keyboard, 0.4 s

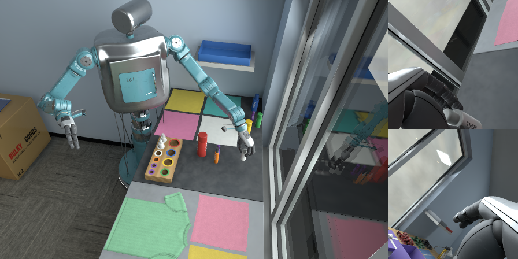R -464 810 770, 33 67 -67, 30 -74 -60, 96, tips 15 -12 123, 21 106 124, 4 106 125. L 296 1087 997, 0 100 0, -68 0 73, 21, tips 15 -26 124, 21 -61 126, 4 -63 125. Base. Camera 1193, 1 68 73, 100 -2 0

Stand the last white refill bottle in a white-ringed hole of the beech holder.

L> a61 r15 s32 e4 x15
